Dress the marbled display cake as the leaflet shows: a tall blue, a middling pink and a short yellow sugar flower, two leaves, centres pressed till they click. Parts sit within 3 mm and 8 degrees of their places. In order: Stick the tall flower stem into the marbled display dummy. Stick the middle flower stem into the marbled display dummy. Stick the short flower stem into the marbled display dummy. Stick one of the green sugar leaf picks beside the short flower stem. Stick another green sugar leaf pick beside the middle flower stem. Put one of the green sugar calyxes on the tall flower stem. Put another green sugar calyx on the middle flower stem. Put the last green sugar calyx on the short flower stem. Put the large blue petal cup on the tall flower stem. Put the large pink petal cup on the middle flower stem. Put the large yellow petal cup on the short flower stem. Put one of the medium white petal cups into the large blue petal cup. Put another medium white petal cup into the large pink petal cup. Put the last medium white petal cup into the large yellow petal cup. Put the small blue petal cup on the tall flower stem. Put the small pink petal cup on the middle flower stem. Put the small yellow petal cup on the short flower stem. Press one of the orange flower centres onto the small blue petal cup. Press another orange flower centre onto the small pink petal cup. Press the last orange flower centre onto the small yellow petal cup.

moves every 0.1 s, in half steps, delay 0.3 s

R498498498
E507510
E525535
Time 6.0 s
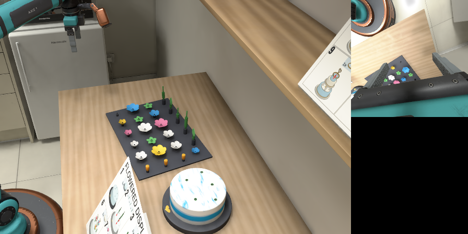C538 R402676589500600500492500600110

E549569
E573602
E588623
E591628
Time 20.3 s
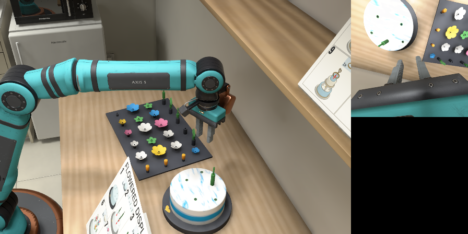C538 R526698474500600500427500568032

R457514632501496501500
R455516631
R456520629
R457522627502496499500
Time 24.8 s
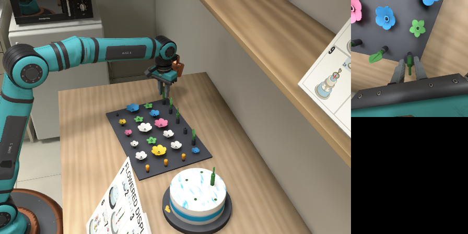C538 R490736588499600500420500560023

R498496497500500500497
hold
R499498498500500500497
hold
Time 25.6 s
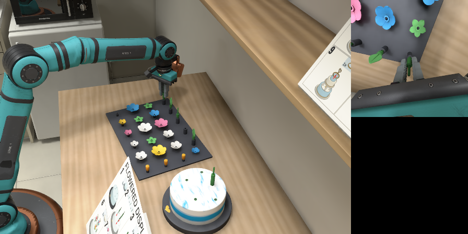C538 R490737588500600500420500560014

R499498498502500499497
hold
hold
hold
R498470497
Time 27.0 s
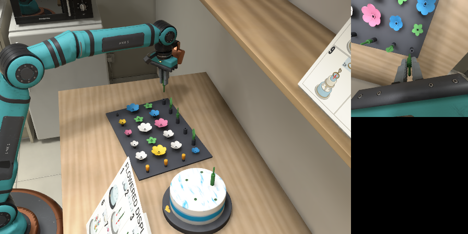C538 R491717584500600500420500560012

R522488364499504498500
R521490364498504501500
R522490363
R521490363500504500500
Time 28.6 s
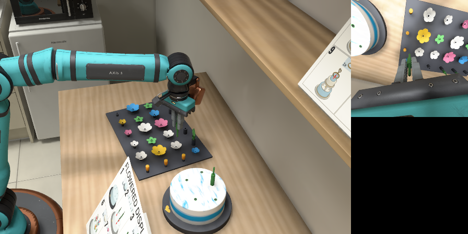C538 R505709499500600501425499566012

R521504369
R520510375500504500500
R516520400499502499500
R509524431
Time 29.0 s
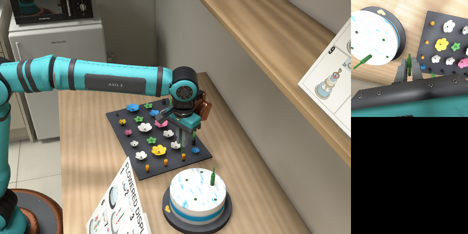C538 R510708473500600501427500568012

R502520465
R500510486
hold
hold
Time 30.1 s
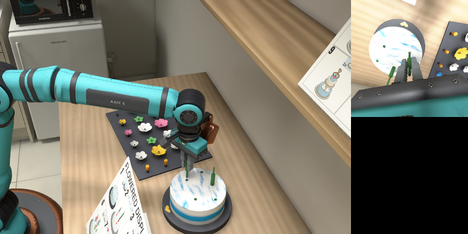C538 R513713453500600500428500569012

hold
R497504500
R497510500
R497522500
R499532501
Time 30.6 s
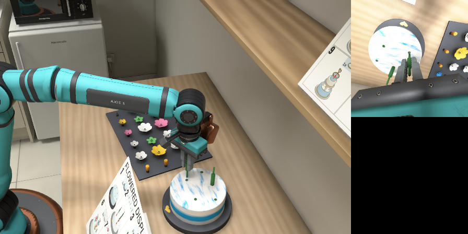C538 R513713454500600500428500569012

R499540501
R499542501
R497538500
R497530500
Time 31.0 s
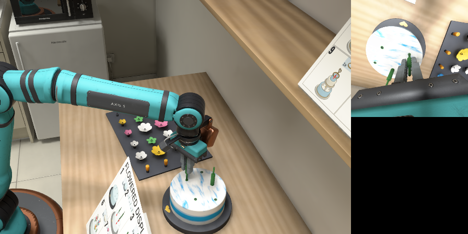C538 R513716454500600500428500569012

R497518500
R499506501500500500508
R499500501
hold
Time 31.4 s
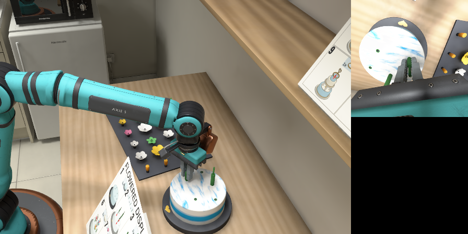C538 R513724454500600500428500569012

hold
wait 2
R499470501
R499438501
R497404503
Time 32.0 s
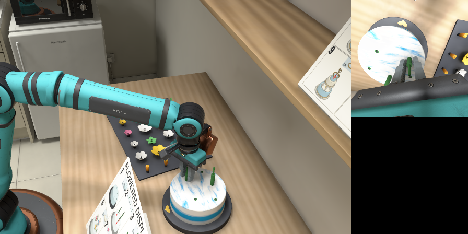C538 R513725454500600500428500569020

R496388507500500500512
R495396530500496500500
R493414559500490500500
R491444595500480500500
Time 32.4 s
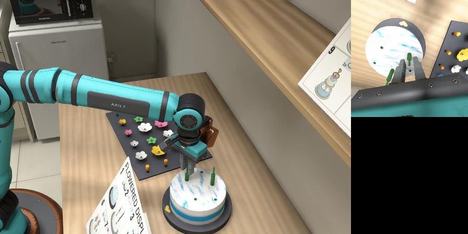C538 R513715454500600500428500569021

R488468620500472500500
R488486635500466500500
R488498640500464500500
R488506641500462500500
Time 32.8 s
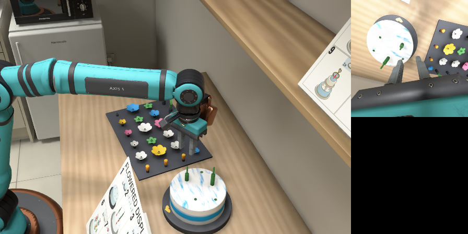C538 R512701464500600500423500564032

R488512641500462500500
R488520638502462499500
R489526637502462499500
R489534635502462499500
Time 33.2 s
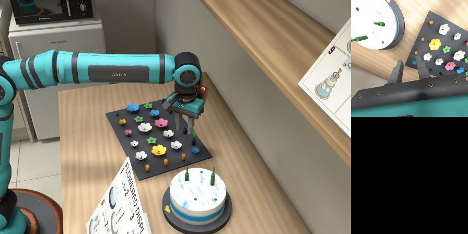C538 R511701487500600499411500546032

R488540634501462502500
R487542633501462502500
R488544632502462500500
R488544630502462500500
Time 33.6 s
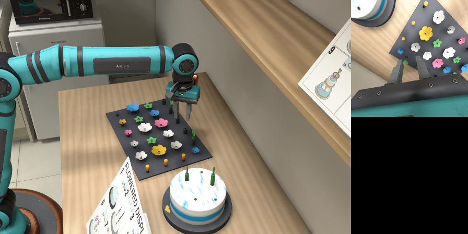C538 R509706510500600500403501526032

R487546630502464500500
R490548627502464500500
R489552620502468500500
R492552594502478500500
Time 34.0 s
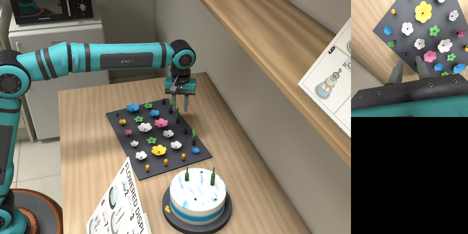C538 R507714533500600500400500503032

R492546564
R496530530
R496514512
hold
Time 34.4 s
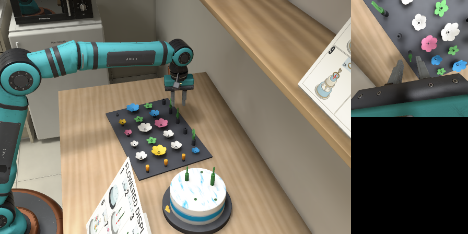C538 R506722551500600500401500487032

R498498498500500500500
hold
hold
R498506498500500500497
R499516496500500500497
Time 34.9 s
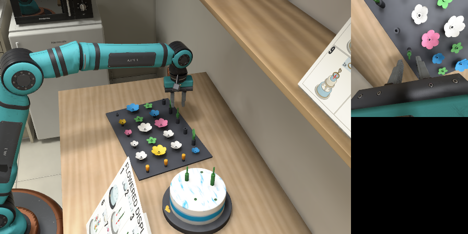C538 R506726555500600500401500486032

R499524496500500500497
R499528496
R498536498
R498544498
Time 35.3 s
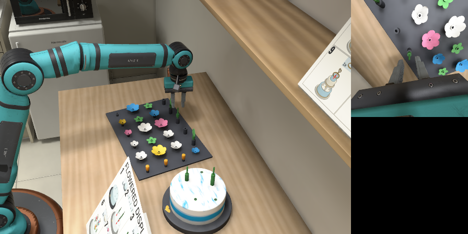C538 R506727555500600500401500486029

R498544498
R500536498
R498520498500500500497
hold
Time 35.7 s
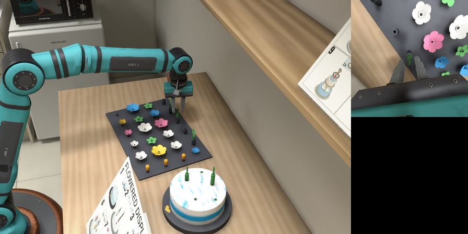C538 R506734554500600500401500486026

R498500498
hold
R498498498500500498497
R498496498500500498497
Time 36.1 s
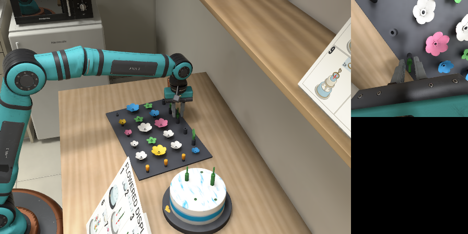C538 R506739554500600500401500486023

R498496498500500500497
R498496498500500500500
R498498498500500500497
hold
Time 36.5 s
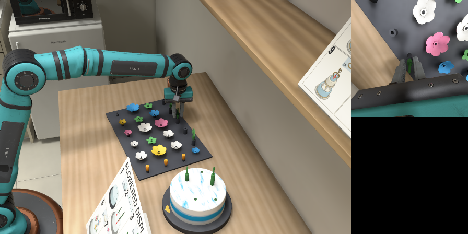C538 R506739554500600500401500486020

R498496500500500500497
hold
R500496498500500500497
hold
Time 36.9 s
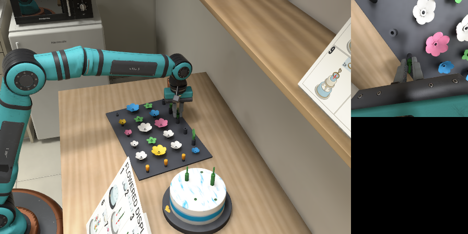C538 R506739554500600500401500486014

hold
hold
hold
hold
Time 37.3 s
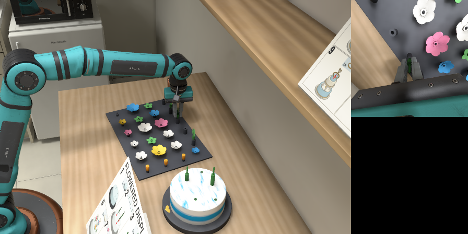C538 R506739554500600499401500486012

hold
R499498496
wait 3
R498468498
R499438496
R499406490
R499394480
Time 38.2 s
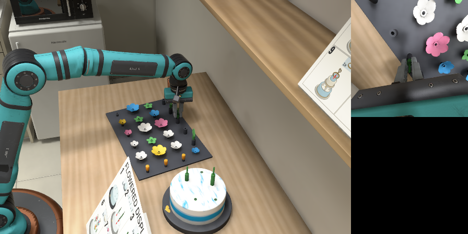C538 R506739554500600500401500486012

R503400450
R508414418500502500500
R510434388
R512450372500504500500
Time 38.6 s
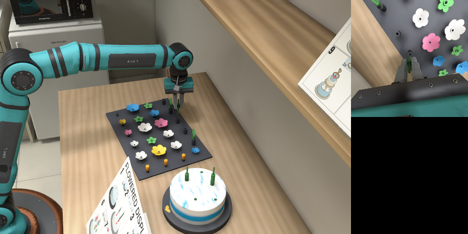C538 R506727553500600500401500486012

R512460366500504500500
R514466365500504500500
R513466363500504500500
R512464362500504500500
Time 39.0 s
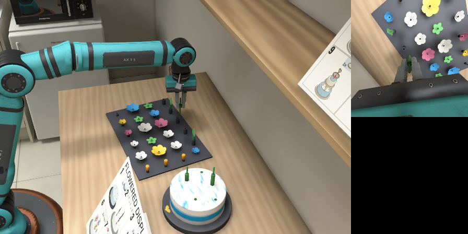C538 R508714534500600500401500487012

R512464362500504500500
R513466363498504500500
R514468363498504500500
R513468363498504500500
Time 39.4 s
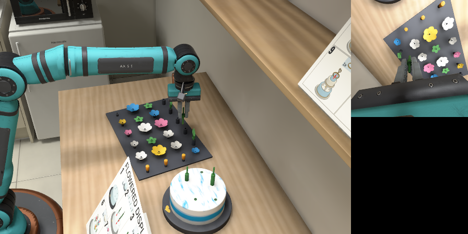C538 R511708512500600501401500490012

R514472363500506500500
R514476363
R514482363498504500500
R513484363498504500500
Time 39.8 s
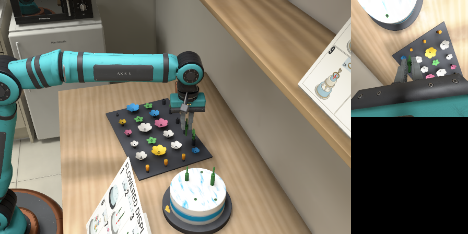C538 R513703489500600500400500492012

R513488363498504500500
R514494361498504500500
R513504362498504498500
R512520368498504500500
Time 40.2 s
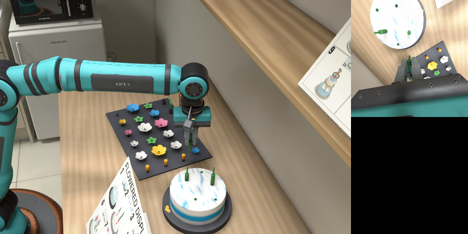C538 R516700465500600501400500495012

R510546388
R509568412500502500500
R506572446
R501562472
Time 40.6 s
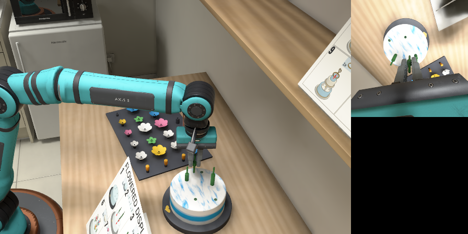C538 R518702442500600500400500497012

R498538492
hold
R498504502
hold
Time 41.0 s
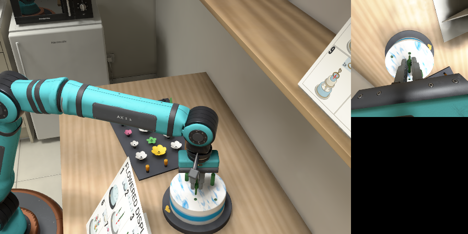C538 R520714433500600501400500498012

hold
hold
hold
R498496504
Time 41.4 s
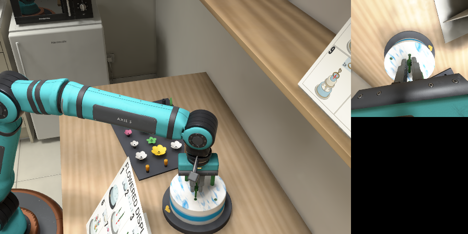C538 R519715433500600501400500498012

R498496506
hold
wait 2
R498504502496500500500
R498512504494500500500
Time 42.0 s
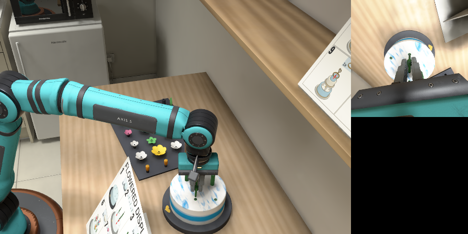C538 R520715433500600501400500498012

R498524504494500500500
R498532504
R498538502
R498540502
R498538502
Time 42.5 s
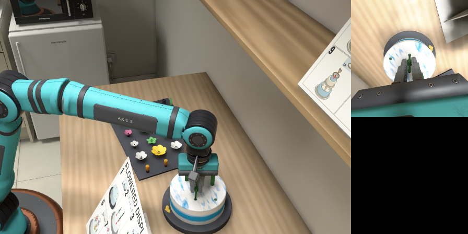C538 R520717433500600499400500498012

R498530500
R498518500
R498508502500500498508
R498500502
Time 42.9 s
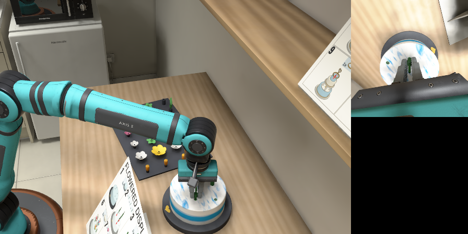C538 R520723434500600498400500498012

hold
hold
R498468502
R498436502
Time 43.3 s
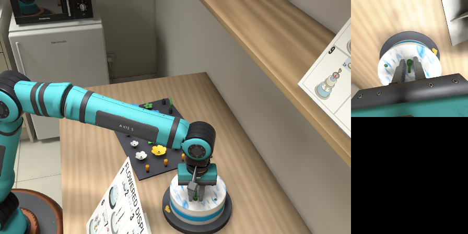C538 R520727434500600498400500498020

R498400504
R498386506500502500512
R498396520500504500500
R499420536500510500500
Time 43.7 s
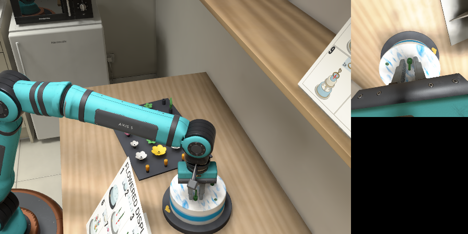C538 R520723434501600498400501498020

R499448548500524500500
R500468550500536500500
R498482552502544500500
R499488552502548500500
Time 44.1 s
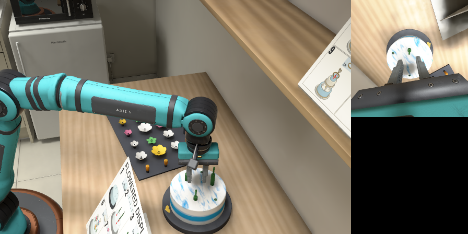C538 R520707436501600498400501500032

R498492553502550500500
R498494554500550498500
R500496552499548498500
R499498552499548498500
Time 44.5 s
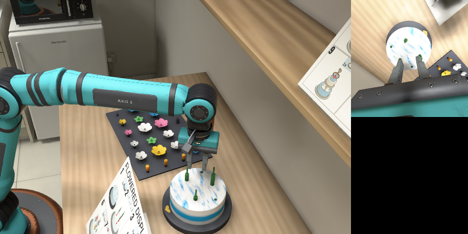C538 R520703444500600498403501523032

R498500552502548499500
R499502551502548499500
R498502552502548499500
R498502552502548499500
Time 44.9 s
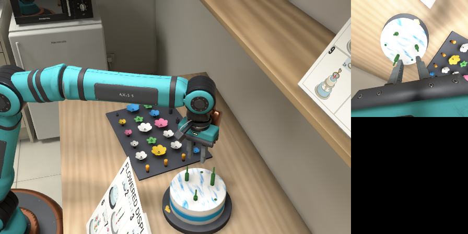C538 R520702453500600498413501549032

R499504552501550499500
R499504552501550499500
R499506551500550500500
R498506550500548500500
